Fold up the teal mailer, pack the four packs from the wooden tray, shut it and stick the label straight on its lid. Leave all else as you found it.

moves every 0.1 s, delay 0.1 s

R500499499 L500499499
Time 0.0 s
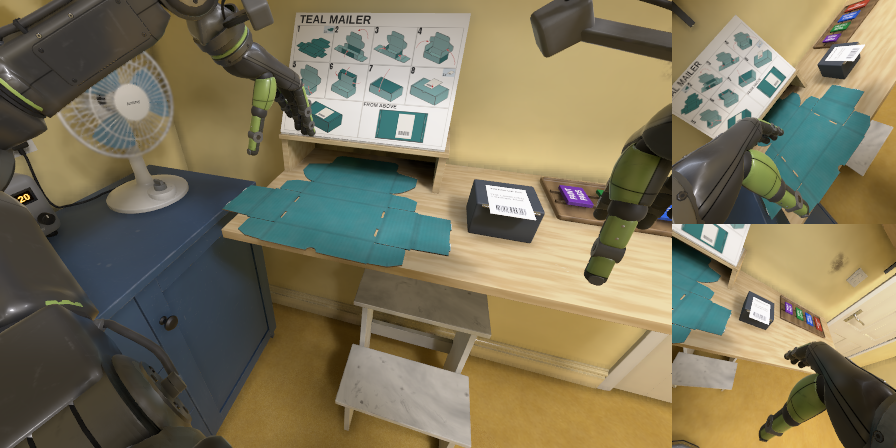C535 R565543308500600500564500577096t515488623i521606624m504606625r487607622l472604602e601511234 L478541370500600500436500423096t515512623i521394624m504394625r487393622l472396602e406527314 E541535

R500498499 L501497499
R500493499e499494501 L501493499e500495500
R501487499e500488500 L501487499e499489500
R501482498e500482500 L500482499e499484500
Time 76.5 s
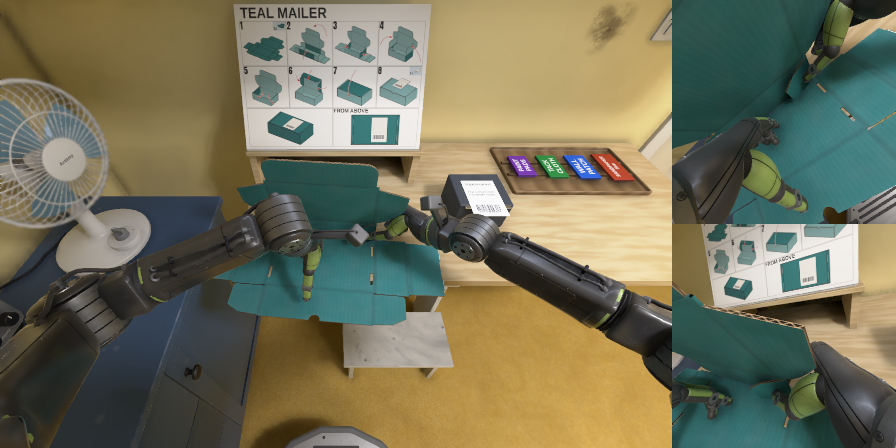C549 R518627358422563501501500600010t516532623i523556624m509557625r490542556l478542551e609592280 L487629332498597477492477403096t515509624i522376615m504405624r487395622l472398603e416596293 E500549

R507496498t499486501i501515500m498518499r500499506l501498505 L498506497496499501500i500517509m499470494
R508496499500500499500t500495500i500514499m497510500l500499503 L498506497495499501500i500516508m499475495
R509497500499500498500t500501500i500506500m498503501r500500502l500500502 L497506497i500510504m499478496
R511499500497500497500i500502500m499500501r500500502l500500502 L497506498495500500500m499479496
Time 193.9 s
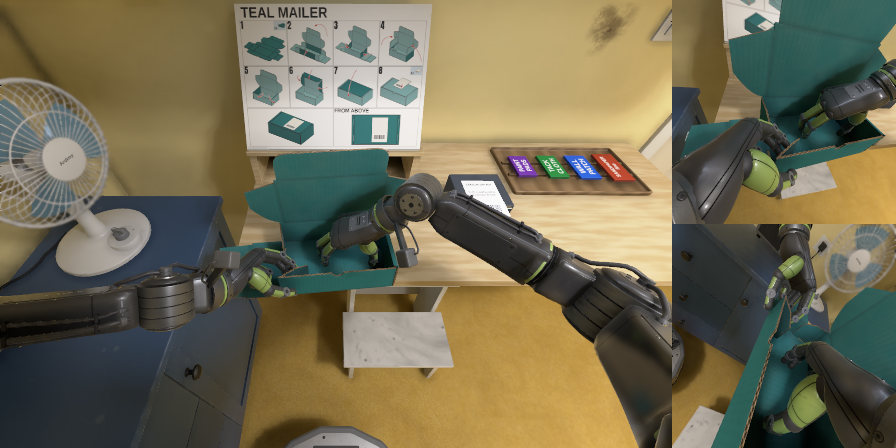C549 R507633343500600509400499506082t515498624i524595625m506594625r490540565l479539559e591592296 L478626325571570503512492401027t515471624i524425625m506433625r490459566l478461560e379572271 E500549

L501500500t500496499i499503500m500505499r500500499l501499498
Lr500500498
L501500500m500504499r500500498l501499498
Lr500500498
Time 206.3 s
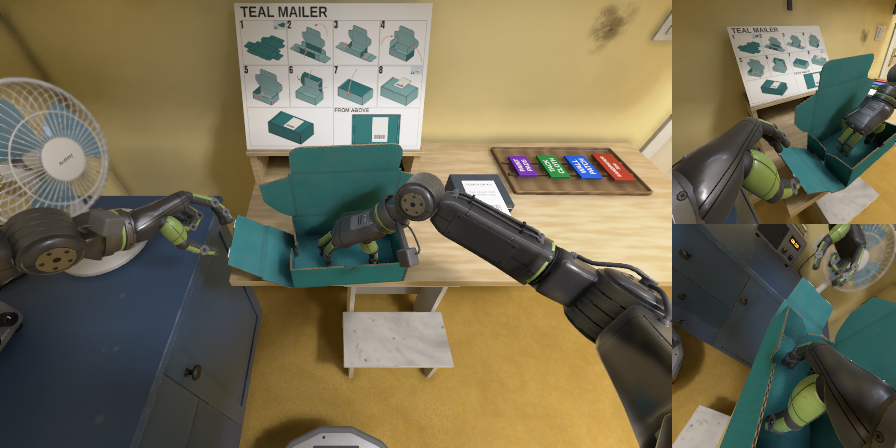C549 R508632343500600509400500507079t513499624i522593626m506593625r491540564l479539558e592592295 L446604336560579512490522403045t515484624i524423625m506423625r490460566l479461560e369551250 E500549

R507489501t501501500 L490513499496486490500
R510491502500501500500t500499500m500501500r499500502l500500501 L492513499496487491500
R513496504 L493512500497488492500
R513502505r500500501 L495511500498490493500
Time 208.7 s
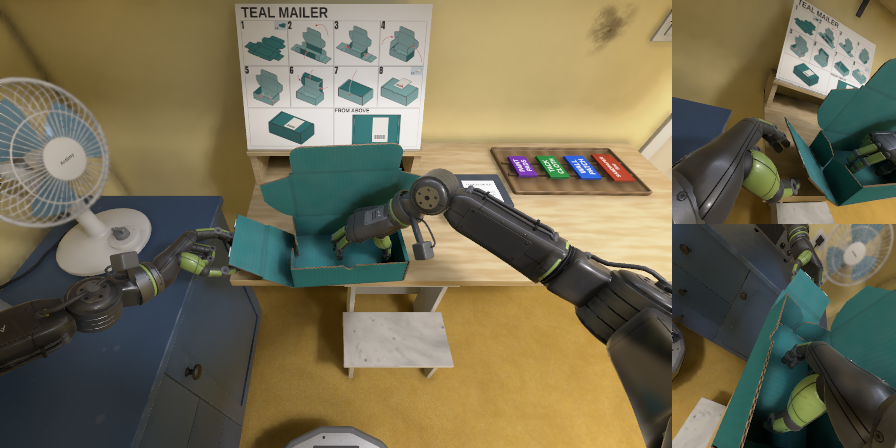C549 R515633347501600509400500509081t515499624i523595625m506594625r490540566l479539559e595591295 L449621338583551523521510403045t515484624i524423625m506423625r490460566l479461560e372574247 E500549

Ri500500501 L508488501501500507500e498484510
L508489500501500507500
L510486501501500509500
L517482501502500513500
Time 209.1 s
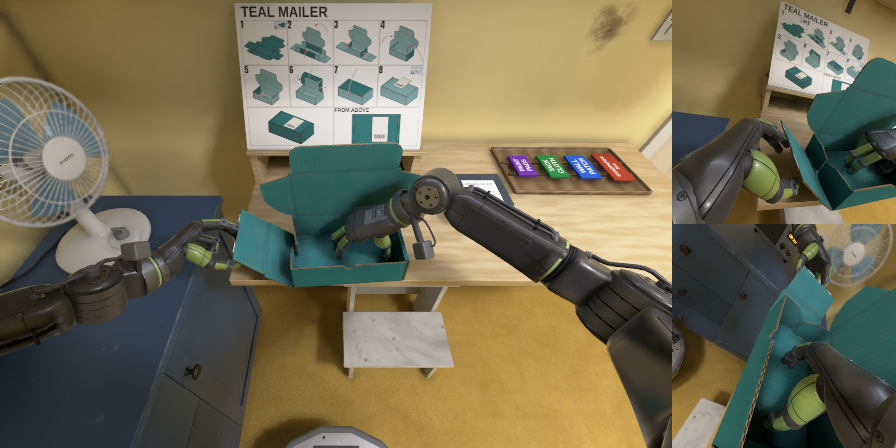C549 R515632347501600509400500509080t515499625i524594626m506594625r490540566l479539559e595591295 L452616338578558524520514403045t515484624i524423625m506423625r490460566l479461560e371566252 E500549

L524480501503500516500
Rt500503500 L528482501503500517500
Ri500501499 L530484501504500518500
L532487501505500518500
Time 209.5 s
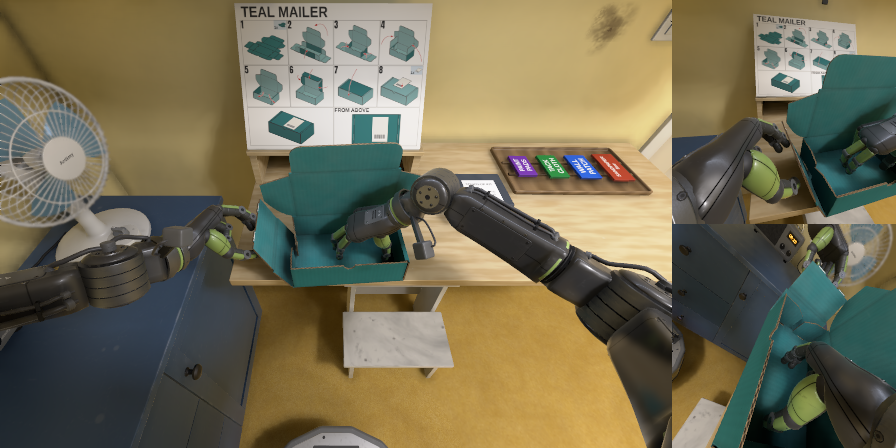C549 R515632347500600509400500509080t515499625i524594626m506594625r490540566l479539559e595591295 L461609339560575527516522404045t515484624i524423625m506423625r490460566l479461560e373562261 E500549

Rt500503500 L534489500505502515500
L532491499502508509500i503502500
Rt500502500i501511500 L528494499500514505500i505504500
Ri502520500 L525496500499517503500
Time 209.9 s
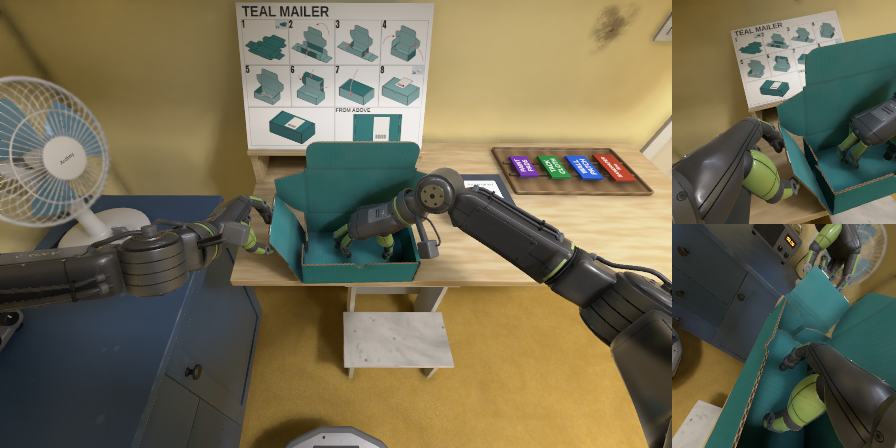C549 R516632347498600509400497509071t515500624i522578625m506594625r490540566l479539559e596591293 L470606340545585528509527404047t515484624i519420625m506423625r490460566l479461560e380562275 E500549

Ri503523499 L523496500499517503500i506505500
Ri503524498 L518496499500518504500i507504500
Ri503525497 L514497498502519504500i507503500
Ri502518497 L512497499502518503500
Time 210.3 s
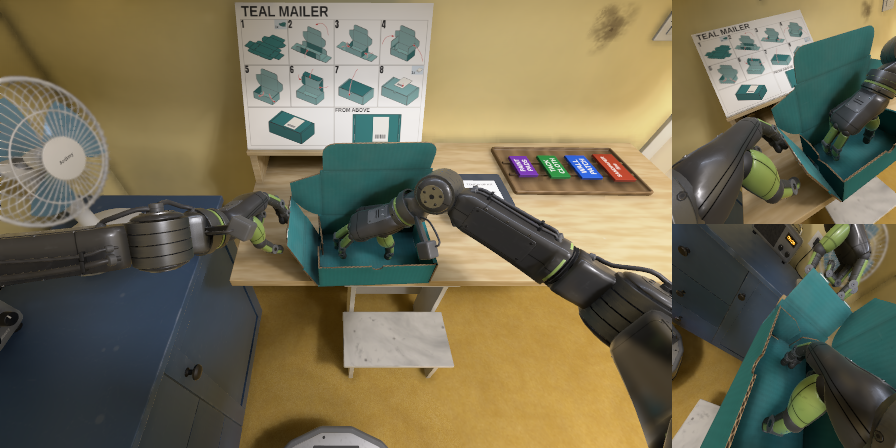C549 R516632347499600509400499509085t514495624i524596625m506594625r490540566l479539559e596591293 L474607340543589517487525404044t515484624i521426625m506423625r490460566l479461560e381558278 E500549

Rt502509501i500501500 L511498499502518503500
Rt502510501i499490502m499507501 L511499499503518503500i506497501
Rt503511502i499488503m499509502 L511500499503518504500i506494501
Rt503512502m499511502 L510501499503518504500i506493501
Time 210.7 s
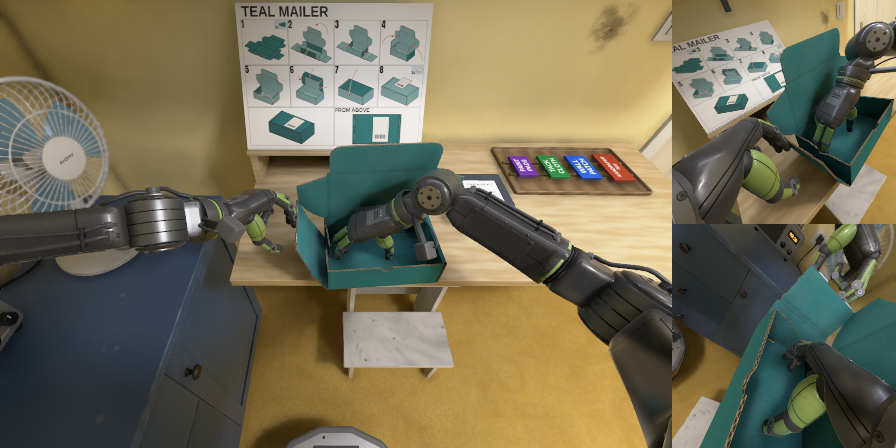C549 R516633347501600509400500509084t514495624i525600624m506588624r490540566l479539559e596591294 L476607340541591509463526411042t515484624i523430625m506423625r490460566l479461560e382554279 E500549

Rt503511501i499495501m500509501 L510502499502515503500i505492501
L509502499501509502500i505491501
Rt503510501m500499500 Li504490501
Rt503510501i499501500m500496500 L507501498500503500500
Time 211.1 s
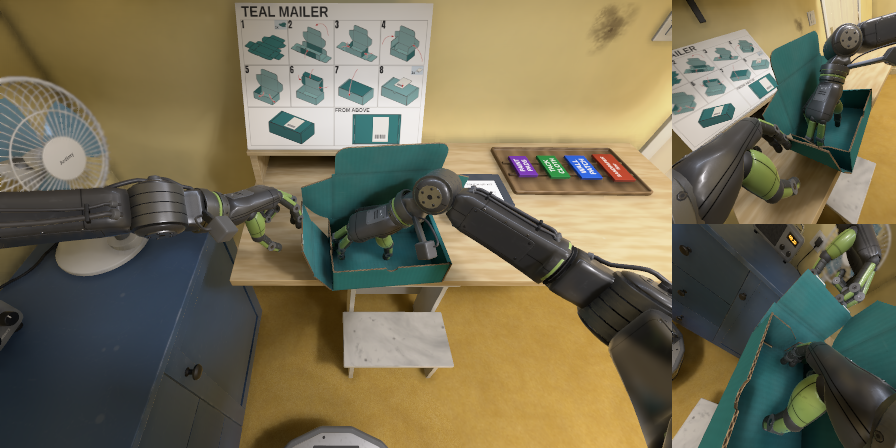C549 R515632347500600509400499508082t514498624i524592625m506599626r490540566l479539559e595591294 L476607341538592506449526418043t515484624i525428625m506423625r490460566l479461560e383547282 E500549

Rm500496500 Li504490500
Rt503510501i499502500 L507501498i503489500
L507501498499500498500i503489500
Ri499503500 L506503497497494494500i503488500
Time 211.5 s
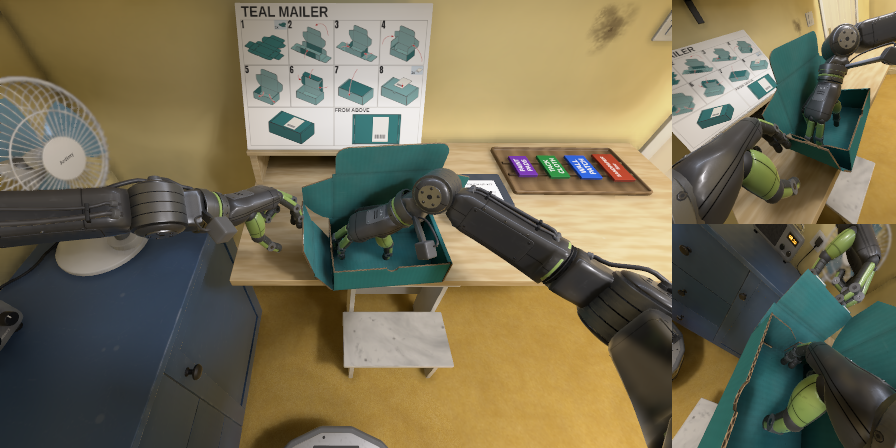C549 R515632347500600509400499508080t514499624i524592625m506595626r490540566l479539559e595591294 L476608341538592506449526418044t515484624i525426625m506423625r490460566l479461560e383547282 E500549

Rm500499500 L504504496496489491500
Ri500503500 L501505496496487489500i502488500
Rt504510502i500504500 L500505497495487488500i502489501
L498506498495487488500i501491501
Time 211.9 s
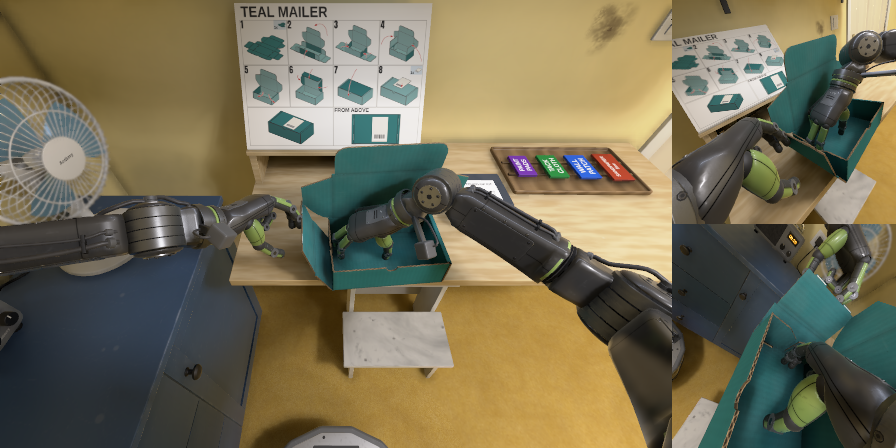C549 R515632347500600509400499508079t514500624i523593626m506594626r490540566l479539559e595591294 L476609339549587508467527410047t515484624i526420625m506423625r490460566l479461560e380557278 E500549

R502508498 L497506498495487488500i500496500
R506498497497500500500 L495506498495487488500i499500500
R513489497494500501500 L494506497496487487500i498503500
R522487497492500502500t502500500i500499500 L494507496496487487500i498504500
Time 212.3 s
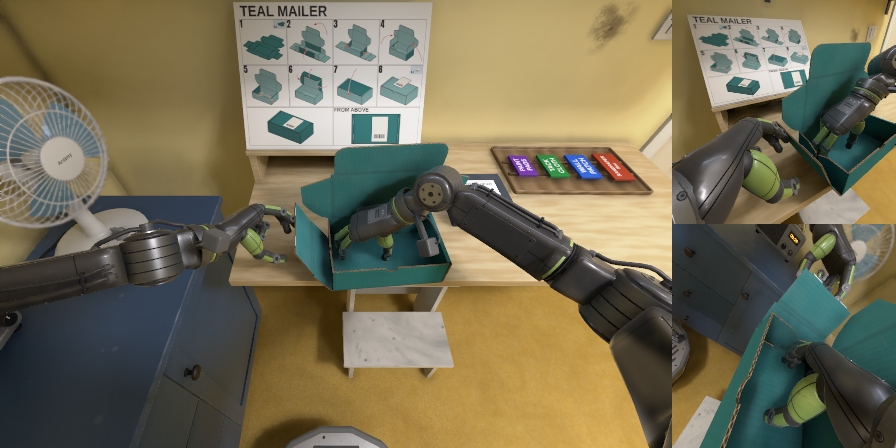C549 R517631346501600506400501508073t517507626i523596626m506594626r490540566l479539559e595590294 L475612338563577513491524403050t515484624i526415626m506423625r490460566l479461560e378567271 E500549

R529491495489499502500t498493499i500498500 L494508494495488487500i499507500
R531496496487499502500t497492499 L493509494495489487500e498515484
R529501500487500501500t498494499 L492512496496490486500i500504499e499516483
R521509501489500500500t499497499 L489516497496491484500e499519479
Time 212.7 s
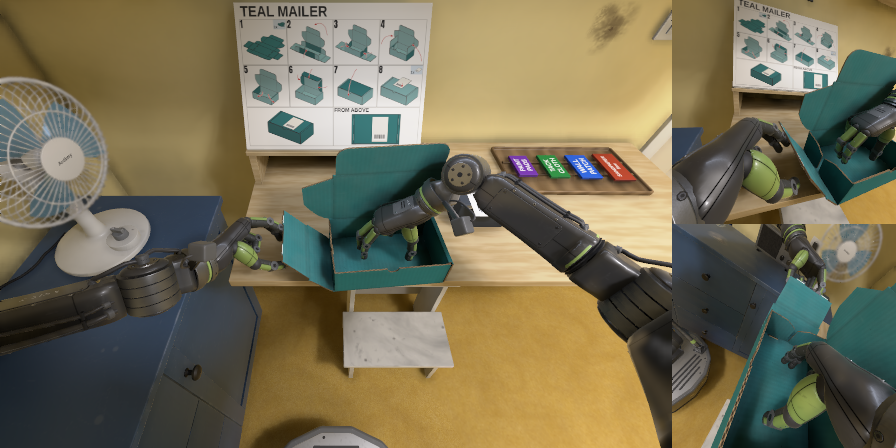C549 R529629344499599489400500507078t516502625i523594626m506594626r490540566l479539559e599588293 L472615336574564521512517402046t515484624i524422626m506423625r490460566l479461560e376575263 E500549

R512514501493500500500 L488516497496494486500i500501500
R505513500497500500500 L492509498498497492500
R503511499
R502511499499500499500
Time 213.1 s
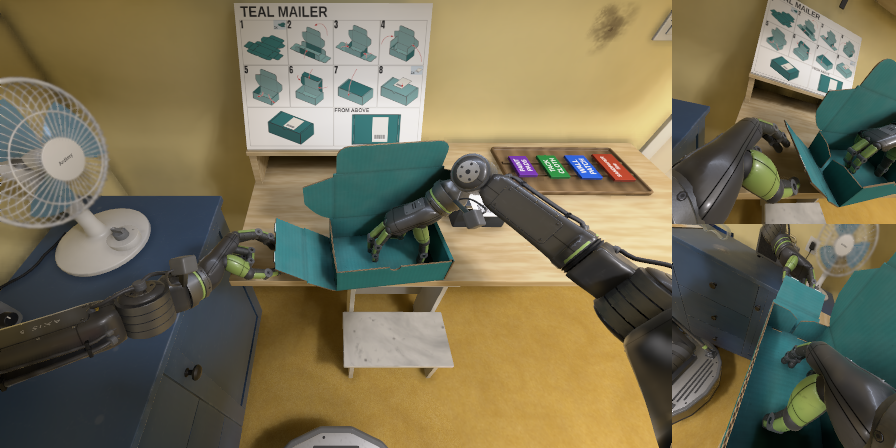C549 R533632345497598480400498507080t515500624i523594626m507595625r490540566l479539559e599588293 L469620336582552524522511403045t515484624i524423625m506423625r490460566l479461560e376582256 E500549

hold
hold
R501508498499500493500
R500506498500500488500
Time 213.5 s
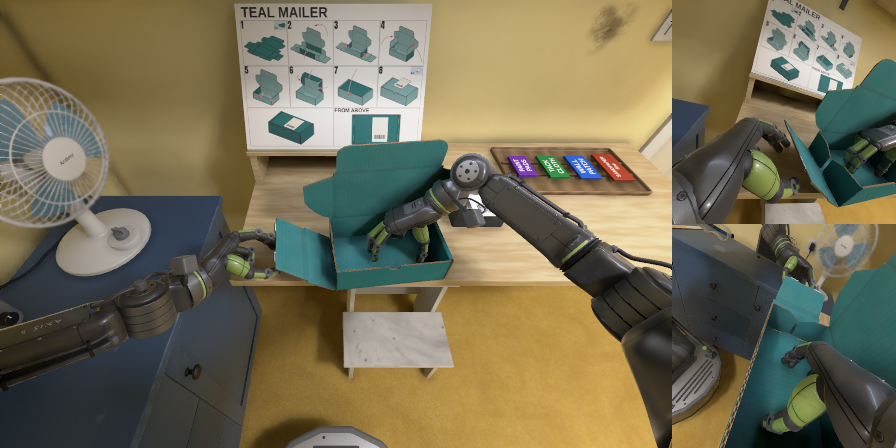C549 R533632346498598480400499507080t516499624i523594626m508595624r490540566l479539559e598588294 L469620336582552524522511403045t515484624i524423625m506423625r490460566l479461560e376582256 E500549

R499505498500500486500m497499502
R500504498498501486500
R500504498497501486500
R500504499496501486500m497500503
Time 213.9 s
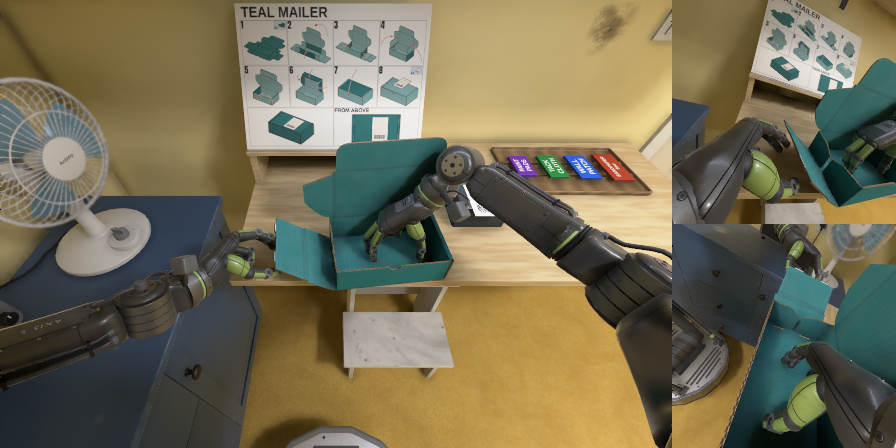C549 R533630345513597480401515507080t515500624i523594626m507594624r490540566l479539559e596585297 L469620336582552524522511403045t515484624i524423625m506423625r490460566l479461560e376582256 E500549

R500504499494502486500m497500503
R501504499493502487500
R503506499495501491500
Rm497501502
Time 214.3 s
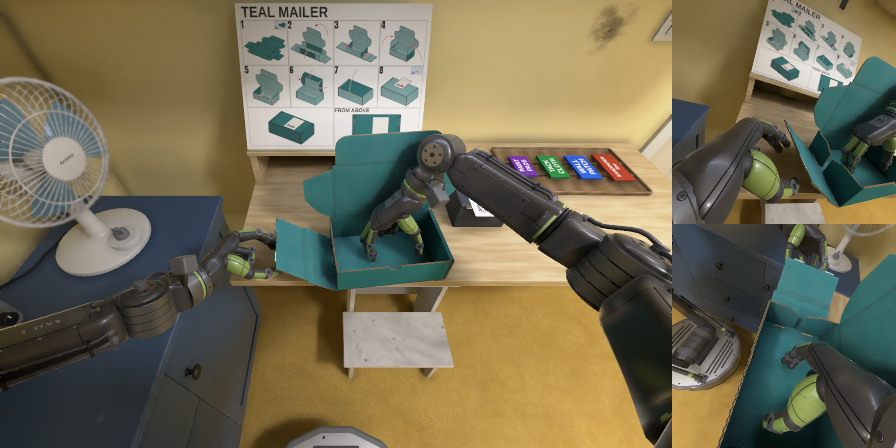C549 R532628345526593473404528507079t515500624i523594626m506593625r490540566l479539559e590582302 L469620336582552524522511403045t515484624i524423625m506423625r490460566l479461560e377582256 E500549

R505508498m497502502
hold
L502499499
L507495499500498502500
Rm498502502 L513490499501497505500
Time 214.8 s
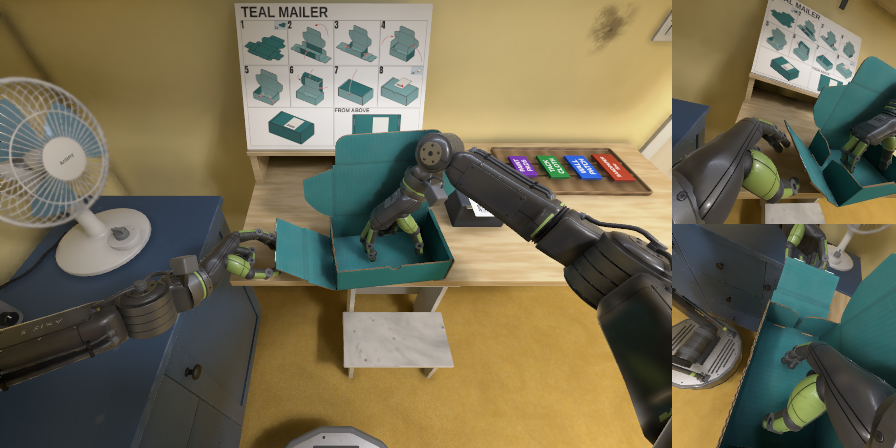C549 R532628345526593473404529507080t515500624i523594626m506593625r490540566l479539559e590581303 L469620336582552525523511403045t515484624i524423625m506423625r490460566l479461560e377582256 E500549

L517484500501498510500
Rm498503502 L519480501501500514500
L521479501501500516500
L523481501502500516500
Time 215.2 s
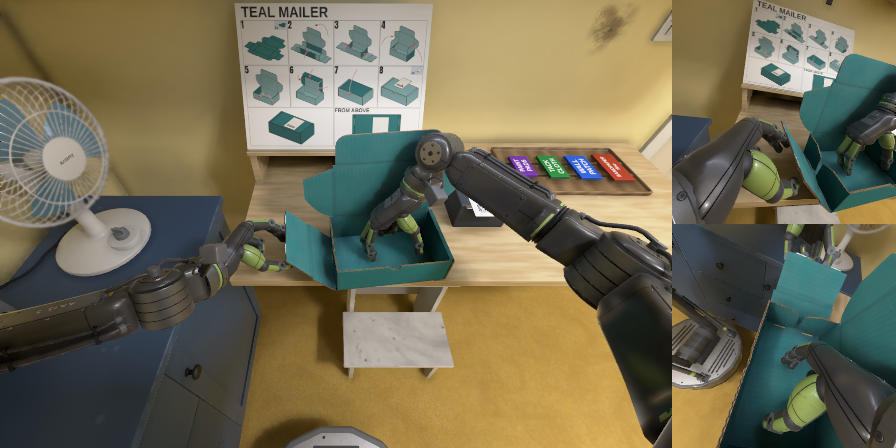C549 R532628345526593473405529507080t515500624i523594626m506594625r490540566l479539559e590581303 L476613336571564528523516404045t515484624i524423625m506423625r490460566l479461560e379581264 E500549

L525484501503500516500i499500500e522500536
Rm498503502 L527486501503500515500e527501538
Rm498504502 L529489501504500515500e533504538
L528491500504500515500e535504536
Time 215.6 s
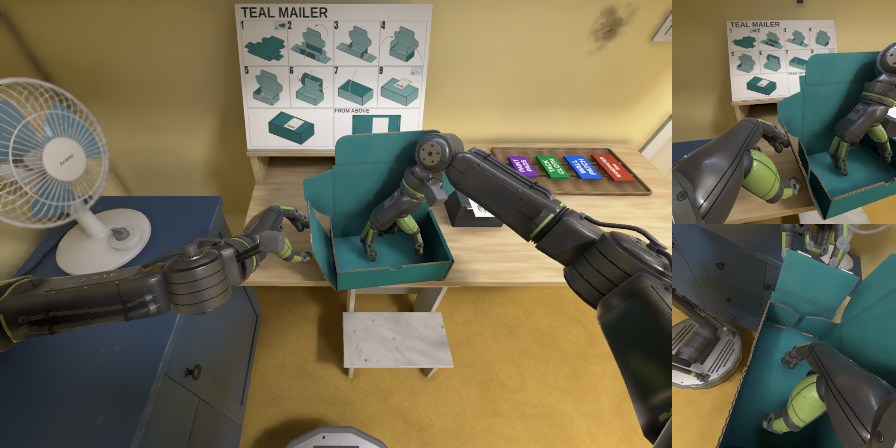C549 R532628345526593473405529507080t515500624i523594626m506594625r490540566l479539559e589581302 L486607337554578531518525405045t515484624i523423625m506423625r490460566l479461560e388581279 E500549

L523494501502504511500e524498525
L517497502499510506500i501500500
L514498503498512504500
L512498503498512503500
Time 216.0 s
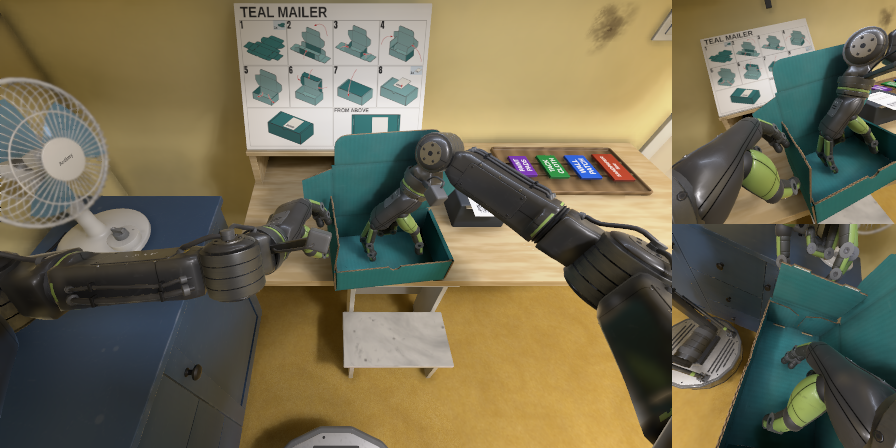C549 R531628345526593473404529507080t515500624i523594626m506594626r490540566l479539559e589581302 L494606338545585527505528404045t515484624i523423625m506423625r490460566l479461560e398580291 E500549

Rm498504501 L508499502498508502500
hold
Li501500500
hold
Rm497505501
R505511498503500500500
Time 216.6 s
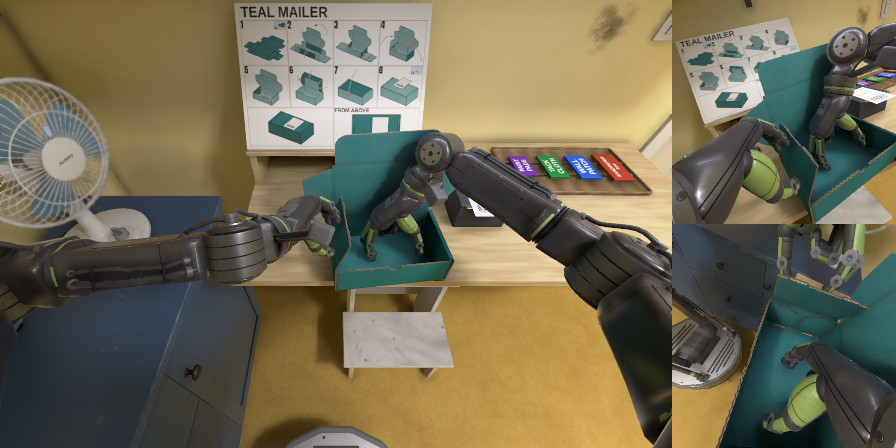C549 R532628345526593473405529507080t515500624i523594626m506594625r490540566l479539559e589581302 L497606338545587521496526403045t515484624i524423625m506423625r490460566l479461560e398577292 E500549

R506513497508499504500
R508514497510499506500
R508514498510499507500
R507515499510499508500e518508482
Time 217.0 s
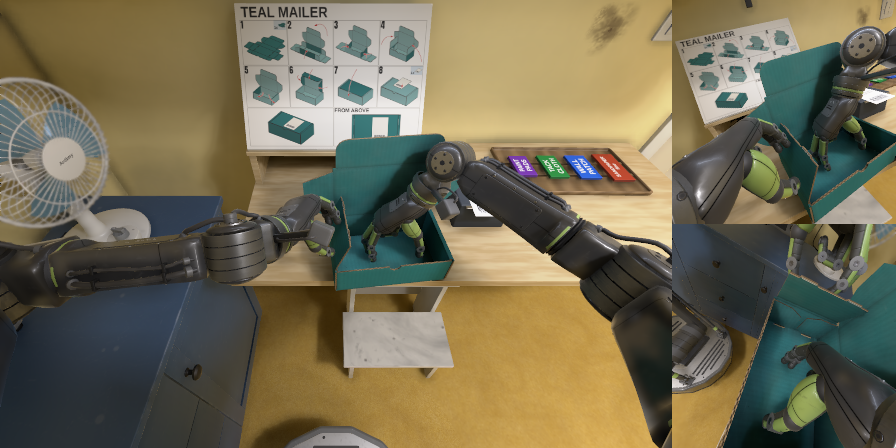C549 R532630345517597484402519508080t515500624i523594626m507594625r490540566l479539559e595584298 L497606338545587521496526403045t515484624i524423625m506423625r490460566l479461560e398577292 E500549

R506516499510500508500 L501500500500501501500
R505516499509501507500 L502501501501507503500
R505516499508501507500m495505502 L503502501501514505500
R503514500505501503500 L503502502501517505500i500501500
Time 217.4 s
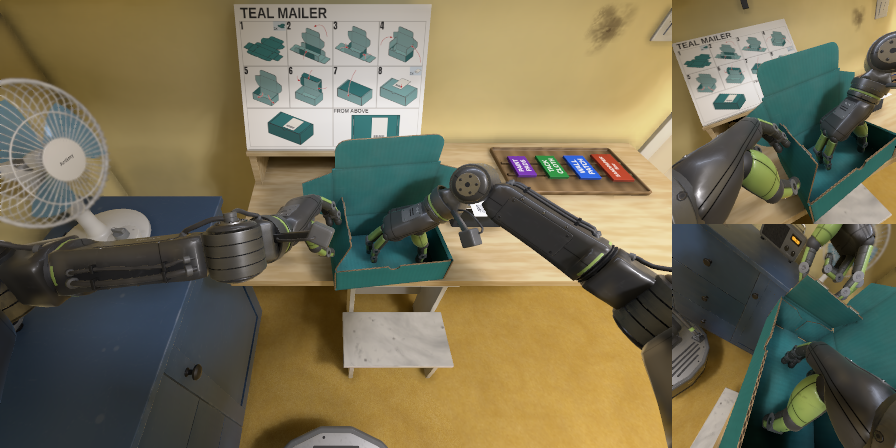C549 R533633345500600499400500507080t515500624i523594626m507595624r490540566l479539559e603588290 L497606338544587520491526404046t515484624i524423625m506423625r490460566l479461560e398576293 E500549

Rm501498500 L503503502501517505500
Rt497502501m503495499 L503502502501511503500
hold
Rt495503501m502494500
